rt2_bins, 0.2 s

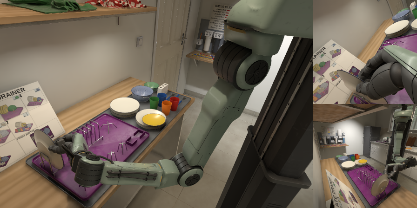R 658 67 177, 91 -5 -40, -8 -99 -7, 0, tips 23 46 149, 31 65 150, 11 62 149, -14 51 67. Base. Camera 243 544 726, 9 -85 -52, -98 -16 9

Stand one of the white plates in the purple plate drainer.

0 128 128 128 128 128 128 255 128 128 128 128 129 128 128 128 128 128 128 128 128 128 128
